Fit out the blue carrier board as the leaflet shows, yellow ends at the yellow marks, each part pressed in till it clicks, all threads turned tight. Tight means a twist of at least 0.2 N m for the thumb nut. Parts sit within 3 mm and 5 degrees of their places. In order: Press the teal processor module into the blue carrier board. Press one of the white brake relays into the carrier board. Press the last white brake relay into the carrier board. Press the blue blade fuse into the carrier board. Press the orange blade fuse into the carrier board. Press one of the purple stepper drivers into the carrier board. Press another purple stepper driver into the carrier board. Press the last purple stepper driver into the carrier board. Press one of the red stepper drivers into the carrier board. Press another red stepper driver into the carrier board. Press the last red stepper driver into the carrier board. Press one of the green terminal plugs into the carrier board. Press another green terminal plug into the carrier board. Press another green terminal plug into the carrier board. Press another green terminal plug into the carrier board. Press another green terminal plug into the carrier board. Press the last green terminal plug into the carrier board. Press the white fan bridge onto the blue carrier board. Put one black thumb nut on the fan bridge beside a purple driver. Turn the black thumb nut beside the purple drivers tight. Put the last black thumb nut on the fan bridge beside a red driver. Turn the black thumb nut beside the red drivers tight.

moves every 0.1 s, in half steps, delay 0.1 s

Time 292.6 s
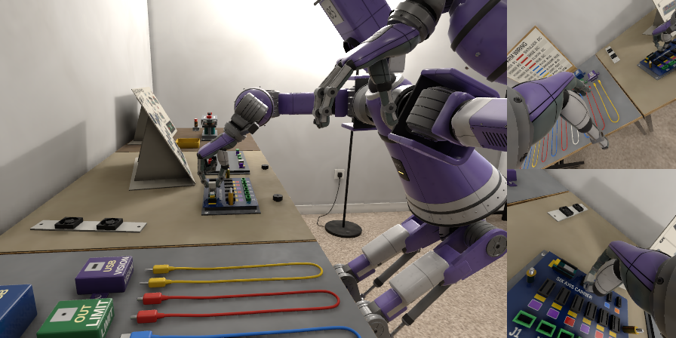C515 R473567465500600500401500488004t516534624i515562625m507545563r490543556e511519543 L541513381500600500599500512096t515512623i521394624m504394625r487393622e613514355

hold
R500516502t503522492i504479492
R500520502t503526490i505475490
R500522502t503527489i505474489
R500522502
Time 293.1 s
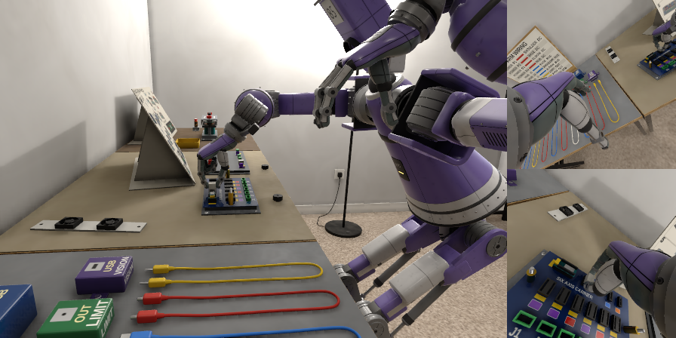C515 R473567465499600499401499488004t516534624i515561625m507545563r490543556e511520543 L541513381500600500599500512096t515512623i521394624m504394625r487393622e613514355

R500524502
R500520502
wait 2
R500512500
R500506500
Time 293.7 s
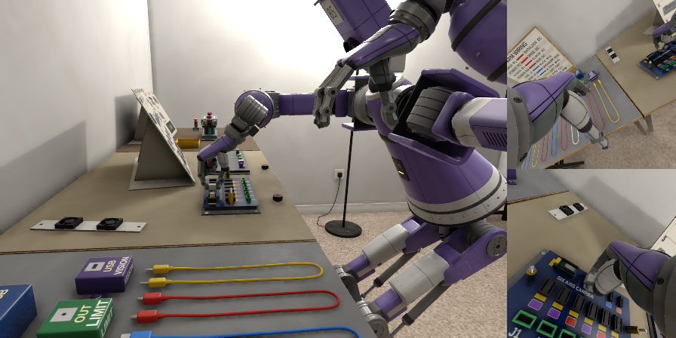C515 R473568465499600499401499488004t516534624i515561625m507545563r490543556e511520543 L541513381500600500599500512096t515512623i521394624m504394625r487393622e613514355

R500500500
R500494500
hold
hold
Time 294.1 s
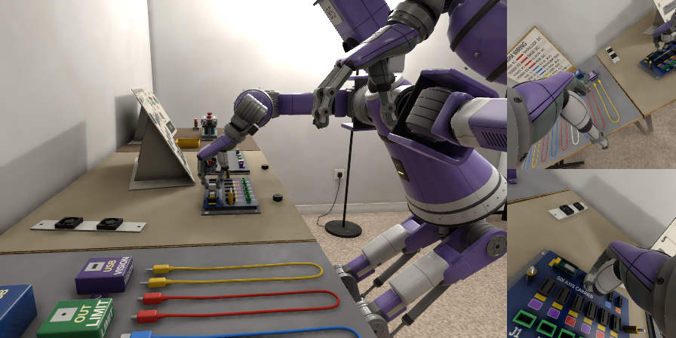C515 R473568465500600500401500488004t516534624i515561625m507545563r490543556e511520543 L541513381500600500599500512096t515512623i521394624m504394625r487393622e613514355

Rt502521492i504480492
R500498500t500507498i501493498
Rt500499500i500501500
Rt500499500i499501500
Rt500498500i500502500
Rt500498500i500502500
Rt500494500i500505500m500500502r500499502
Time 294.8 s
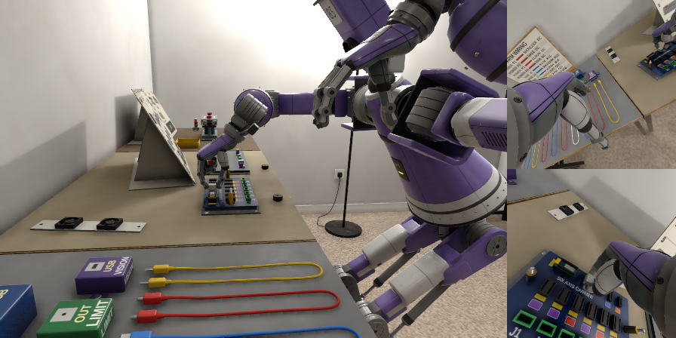C515 R473567465500600500401500488008t516531624i515564625m507545563r490543556e511520543 L541513381500600500599500512096t515512623i521394624m504394625r487393622e613514355

Rt500494500i500505500m500500504r500499505
Rm500500506r500499505
R500498500m499500506r500499505
R500488500m499500506r500499505
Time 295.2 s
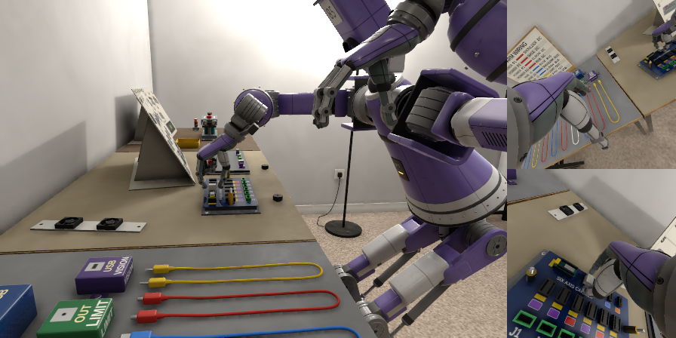C515 R473567465500600500401500488016t515525624i515569625m507545567r490542560e511519543 L541513381500600500599500512096t515512623i521394624m504394625r487393622e613514355

R500474502m500500502r500499505
R503456514m500500502
R506442532m500500502
R513450561
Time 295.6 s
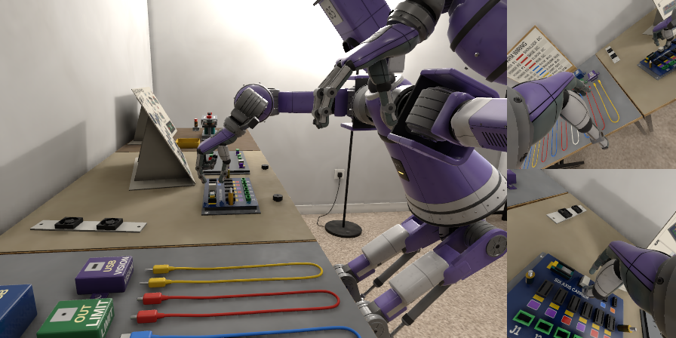C515 R473562466500600500401500489017t515525624i516570625m506544571r490540565e511517544 L541513381500600500599500512096t515512623i521394624m504394625r487393622e613514355

R518464585
R519482601m500499501
R521494605
R521500605
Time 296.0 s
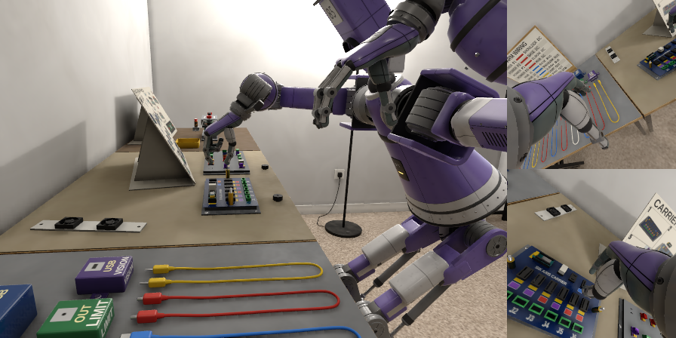C515 R477554482500600500401500488017t515525624i516570625m506544573r490540566e517513560 L541513381500600500599500512096t515512623i521394624m504394625r487393622e613514355

R521502605e561498593
R521500607
R521500603
R521500603
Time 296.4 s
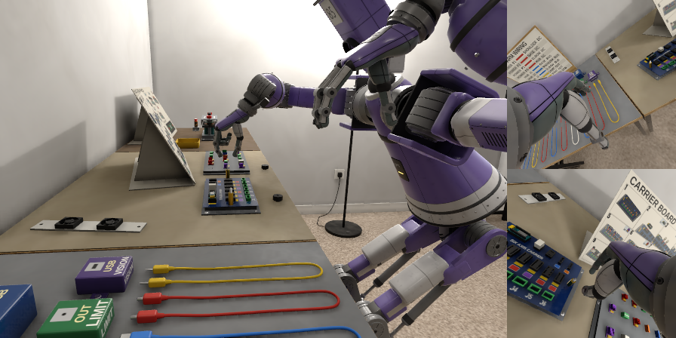C515 R481554505500600500401500488017t515525624i516570625m506543574r490540566e530514580 L541513381500600500599500512096t515512623i521394624m504394625r487393622e613514355

R521500603
R521502603
R521504603
R519514599
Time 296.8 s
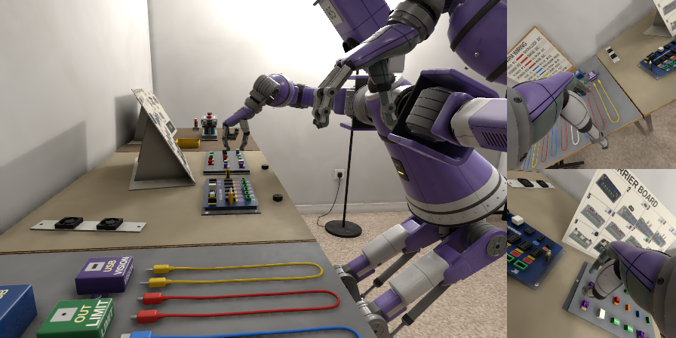C515 R486554527500600500401500488017t515525624i516570625m506543574r490540566e548515595 L541513381500600500599500512096t515512623i521394624m504394625r487393622e613514355

R518526587
R513540563
R508544536
R503538516
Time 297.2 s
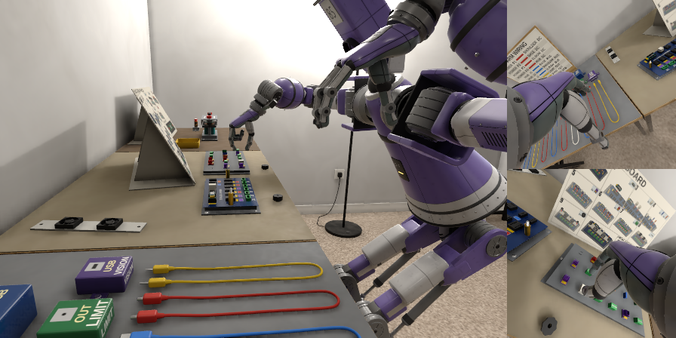C515 R489559545500600500401500488017t515525624i516570625m506543574r490540566e566516603 L541513381500600500599500512096t515512623i521394624m504394625r487393622e613514355

R500524504
R500512502
R500504500
hold
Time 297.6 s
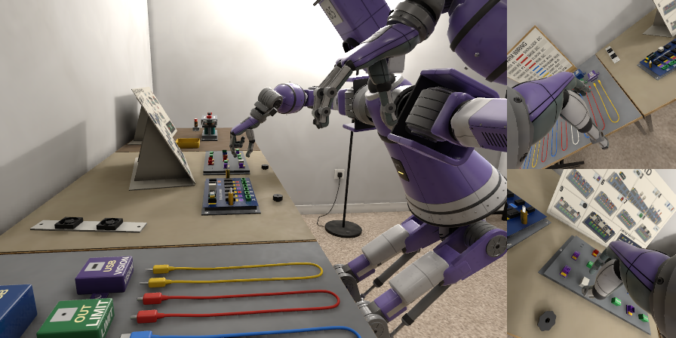C515 R490565547500600500401500488017t515525624i516570625m506543574r490540566e568516603 L541513381500600500599500512096t515512623i521394624m504394625r487393622e613514355

hold
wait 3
R498506500
R498514500
R500520500500502500500
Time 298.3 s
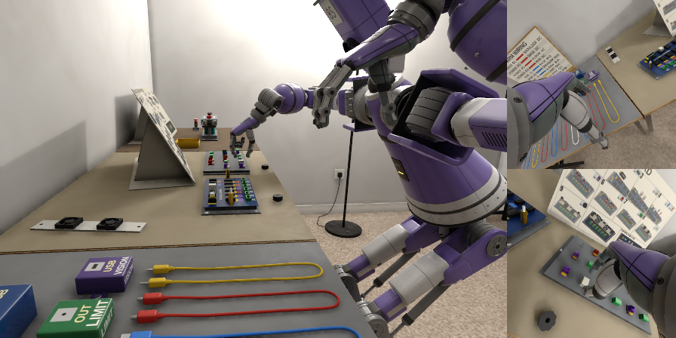C515 R490565547500600500401500488017t515525624i516570625m506543574r490540566e568516603 L541513381500600500599500512096t515512623i521394624m504394625r487393622e613514355

R500522502
R500518500
R498512500t499502500i499498500
R500508500t499505500i499496500
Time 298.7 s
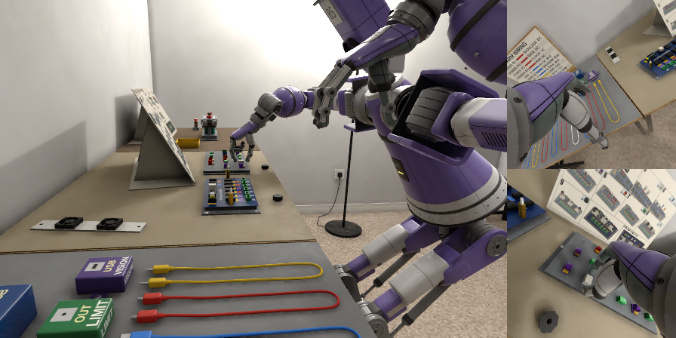C515 R490569547500600500401500489017t515525624i516570625m506543574r490540566e568517603 L541513381500600500599500512096t515512623i521394624m504394625r487393622e613514355

Ri500495500
R500502500t500504500i500495500
R500502500t500504500i500495500
Rt500504500i500495500
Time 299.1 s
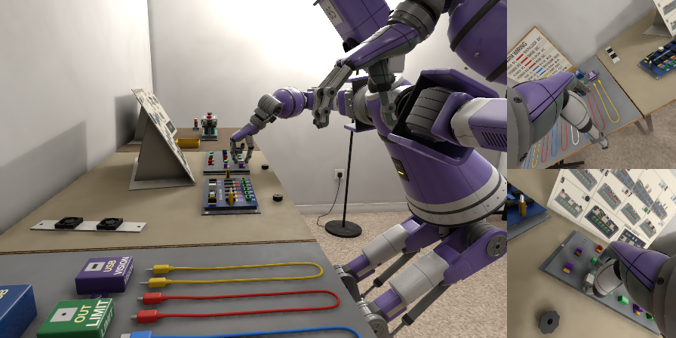C515 R490570547500600500401500489010t515529624i515565625m506543574r490540566e568517603 L541513381500600500599500512096t515512623i521394624m504394625r487393622e613514355

Rt500504500i500494500
Rt501500500i500498500
Rt501505499i501493498
R500498500t501511497i502488496m500500497r500500497
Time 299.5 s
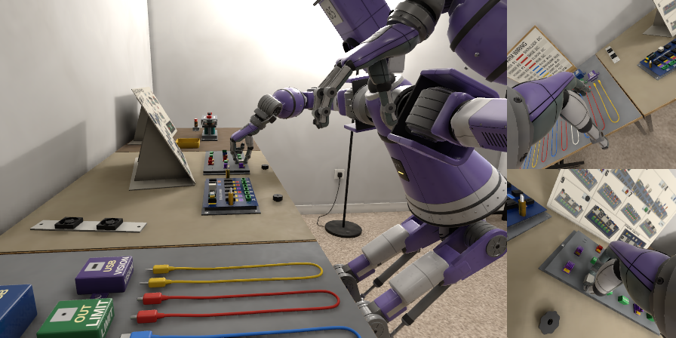C515 R489571547500600500401500489006t515531625i515563626m506543574r490540566e568517603 L541513381500600500599500512096t515512623i521394624m504394625r487393622e613514355

R500486500t501513496i502486495
R500470498t501513496m500500497r500500497
R499442488t501512496m500500497r500500497
R493424474i502488497m500500497
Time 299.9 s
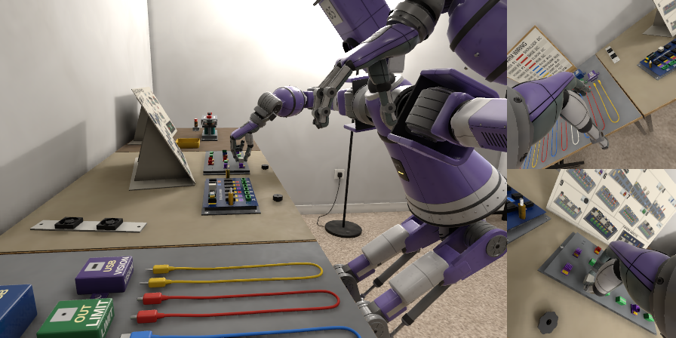C515 R489567547500600500401500489005t515532624i515561625m506543571r490541563e568517603 L541513381500600500599500512096t515512623i521394624m504394625r487393622e613514355

R487426445t501511497i502489497m500500497r500500497e441486481
R480448419m500500497r500500497e417482470
R475470401m500500497e402488455
R473488393m500500497r500501497e397494443
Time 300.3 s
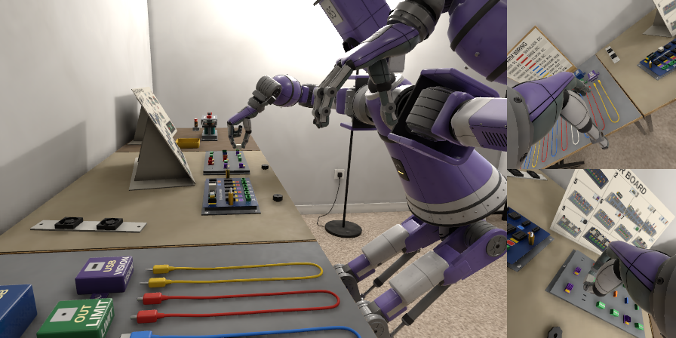C515 R487553536500600500401500489005t515532624i516561626m506544568r490541559e557514600 L541513381500600500599500512096t515512623i521394624m504394625r487393622e613514355

R474498389m500500497
R474500389
R474500389m500501498r500501499
R474500389
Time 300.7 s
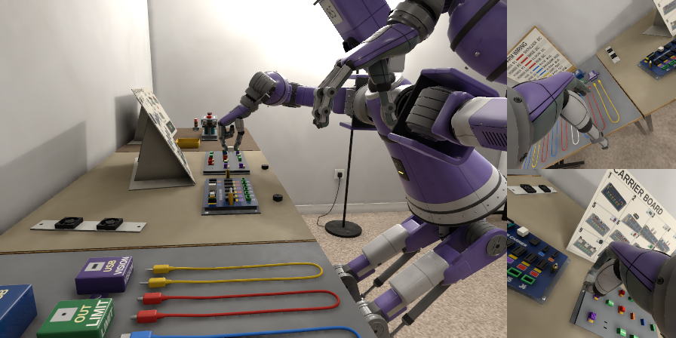C515 R481552513500600500401500489005t515532624i516561626m506544564r490542557e535513585 L541513381500600500599500512096t515512623i521394624m504394625r487393622e613514355

R476502391e431492408
R476504391500498502500
R475512393
R477526405
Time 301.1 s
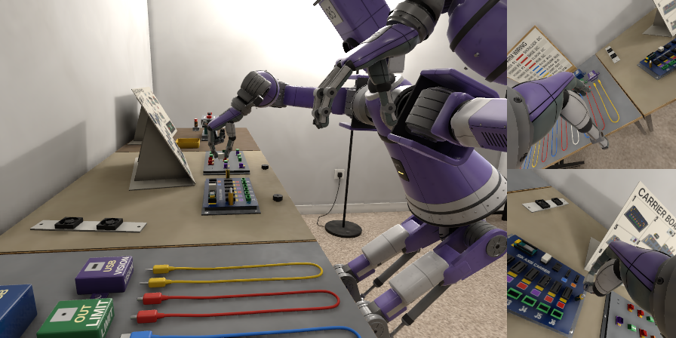C515 R476552489500600500401500489006t515532624i516561626m506545563r490542556e519512565 L541513381500600500599500512096t515512623i521394624m504394625r487393622e613514355

R483542433
R492552462
R497544484
R498528496
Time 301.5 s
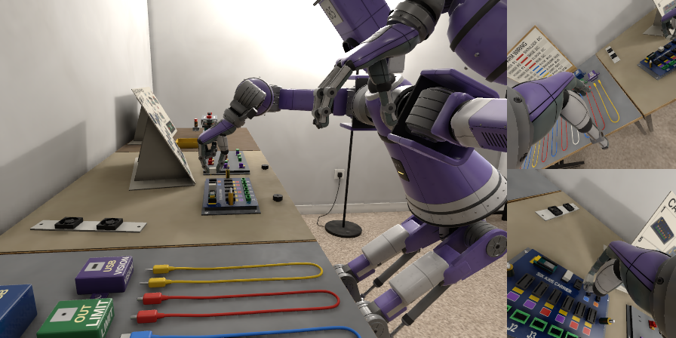C515 R472560474500600501401500489006t515532624i516561626m506545563r490542556e513516551 L541513381500600500599500512096t515512623i521394624m504394625r487393622e613514355

R500514500
hold
R500500500
hold
hold
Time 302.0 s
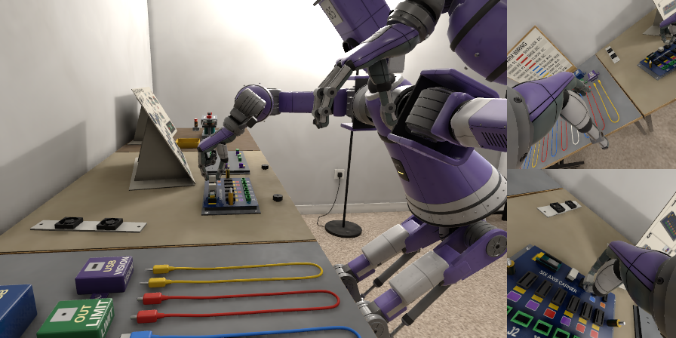C515 R472564473500600500401500489006t515532624i516561626m506545563r490542556e513518551 L541513381500600500599500512096t515512623i521394624m504394625r487393622e613514355

hold
hold
R500504502
R498508502
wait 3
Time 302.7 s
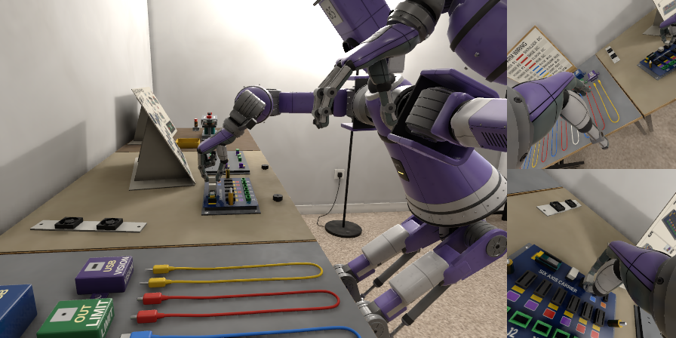C515 R472565474500600500401500489006t515532624i516561626m506545563r490542556e513518551 L541513381500600500599500512096t515512623i521394624m504394625r487393622e613514355

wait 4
R502500502
hold
hold
hold
R500502500t502516495i502484494
R500506500t503520493i503480492r500501500
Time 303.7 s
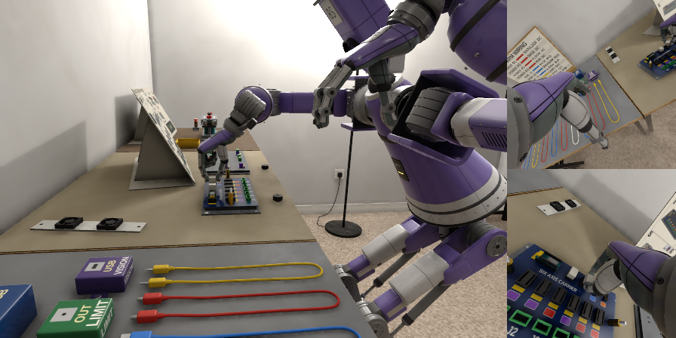C515 R472565474500600500401500489006t515532624i516561626m506545563r490542556e513518551 L541513381500600500599500512096t515512623i521394624m504394625r487393622e613514355

R500510500
R500512500t503521493i504480492
R500514500
R500516502
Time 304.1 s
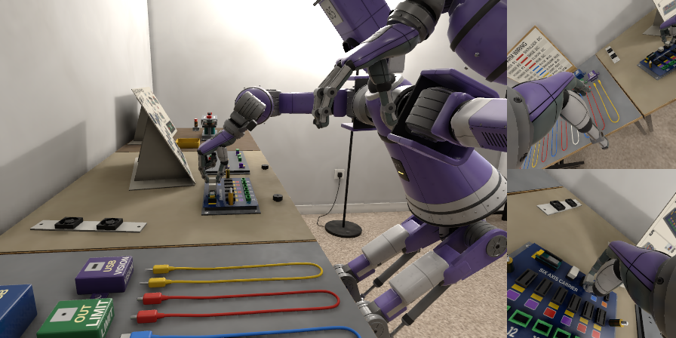C515 R472566474499600500401499489005t516532624i516560625m507545563r490543556e513519551 L541513381500600500599500512096t515512623i521394624m504394625r487393622e613514355

R500516502
hold
hold
R500518502t503527490i502475489
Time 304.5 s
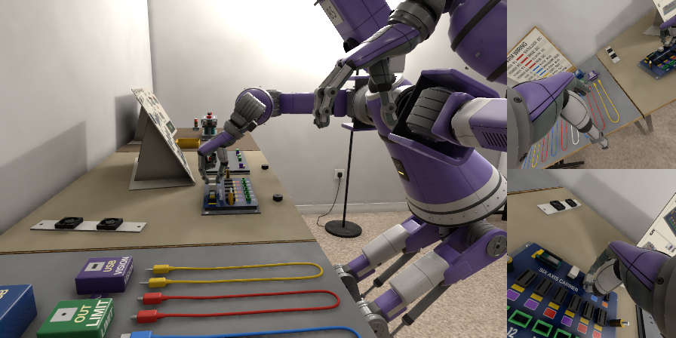C515 R472567474499600500401499489005t516532624i518560625m506545563r490543556e513519551 L541513381500600500599500512096t515512623i521394624m504394625r487393622e613514355

R500522502t504528489i503473488
R500524504t504529488
R500526502t504528488
R500524502
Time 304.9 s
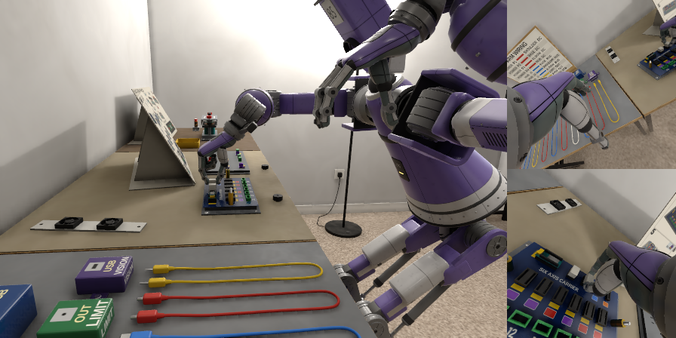C515 R472568474499600500401499489004t516533624i516560625m506545563r490543556e514520551 L541513381500600500599500512096t515512623i521394624m504394625r487393622e613514355

R500522504
hold
Rt502528489i505473488
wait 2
R500514502
R500506500
R500500500
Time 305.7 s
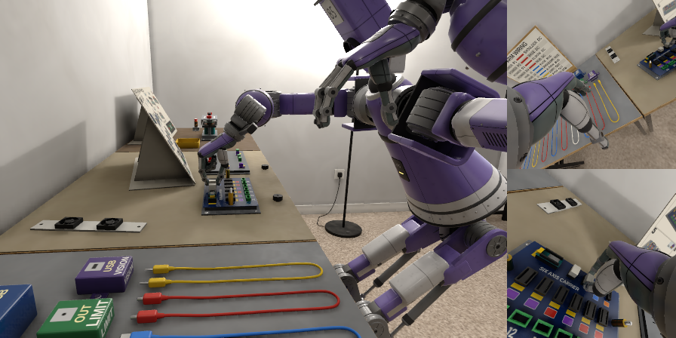C515 R472568474499600499401499489004t516533624i516560625m507545563r490543556e514520551 L541513381500600500599500512096t515512623i521394624m504394625r487393622e613514355

R500496500
R500496500
hold
hold
Rt501515496i502485495
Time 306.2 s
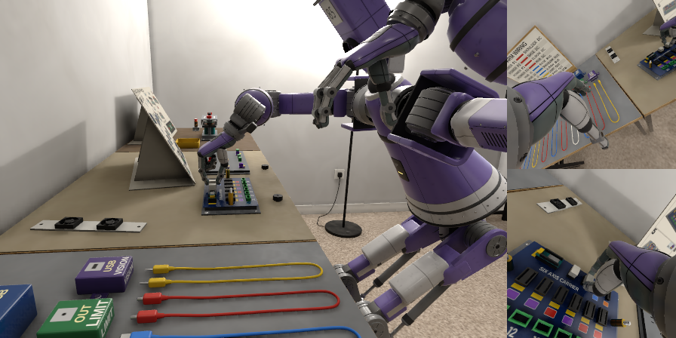C515 R472568474500600500401500489005t516533624i516561626m506545563r490543556e513520551 L541513381500600500599500512096t515512623i521394624m504394625r487393622e613514355

R500500500t500500499i500499500
Rt500499500i500501500
Rt500499500i500502500
Rt500499500
Rt500498500i500502500
Rt500493500i500507500m500500503r500498504
Rt500494500m500499504r500499505
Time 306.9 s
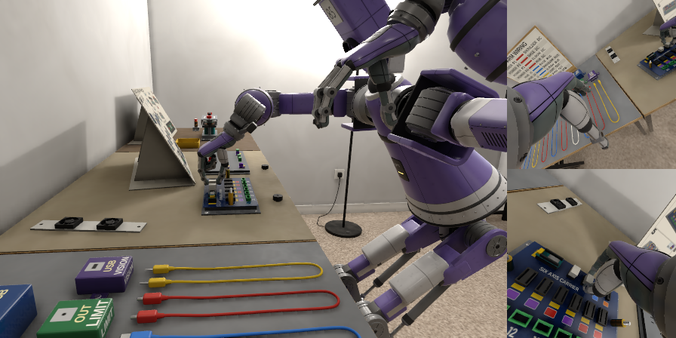C515 R472567474500600500401500489009t516530624i516563626m506545563r490543556e513520551 L541513381500600500599500512096t515512623i521394624m504394625r487393622e613514355

R500498500i499504500m500499509r500499505
Rr500499505
R500496500m500500506r500499505
R500486500r500499504
